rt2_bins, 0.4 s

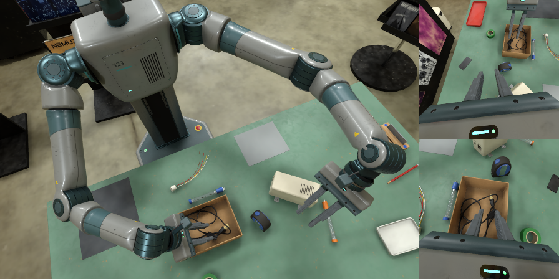R 681 -15 56, 4 54 -84, 100 -8 0, 34. L 787 267 218, 12 -56 -82, -98 -22 0, 34. Base. Camera 814 10 957, -45 13 -88, 41 91 -8

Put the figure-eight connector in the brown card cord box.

0 108 98 180 130 127 111 187 128 128 128 128 128 128 187 128 128 128
